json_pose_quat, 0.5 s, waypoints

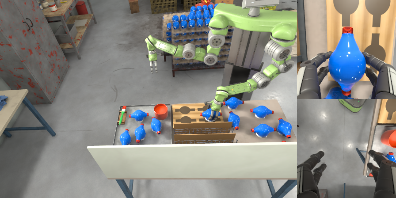R 261 -650 284, 0 0 -100, 84 55 0, 111, tips 19 -64 146, 18 64 147, -18 64 147, -18 -64 147. L 379 -76 84, 10 -19 -98, -87 -49 0, 69, tips 19 44 146, 18 -41 146, -18 -42 146, -18 44 146. Base. Camera 1406 186 1396, -53 -44 -73, -54 84 -12
{"right": {"position": [0.261, -0.650, 0.284], "rotation": [0.000, -0.475, -0.880, 0.000], "gripper": 0.111, "thumb": [0.019, -0.064, 0.146], "index": [0.018, 0.064, 0.147], "middle": [-0.018, 0.064, 0.147], "ring": [-0.018, -0.064, 0.147]}, "left": {"position": [0.379, -0.076, 0.084], "rotation": [0.054, 0.857, -0.504, 0.091], "gripper": 0.069, "thumb": [0.019, 0.044, 0.146], "index": [0.018, -0.041, 0.146], "middle": [-0.018, -0.042, 0.146], "ring": [-0.018, 0.044, 0.146]}, "base": [0.000, 0.000, 0.000]}

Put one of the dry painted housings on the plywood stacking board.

{"right": {"position": [0.261, -0.649, 0.284], "rotation": [-0.002, -0.472, -0.882, 0.003], "gripper": 0.112, "ring": [-0.018, -0.063, 0.147]}, "left": {"position": [0.378, -0.076, 0.068], "rotation": [0.057, 0.857, -0.504, 0.089], "gripper": 0.055, "thumb": [0.019, 0.009, 0.137], "index": [0.020, 0.010, 0.126], "middle": [-0.016, 0.011, 0.125], "ring": [-0.016, -0.011, 0.125]}}
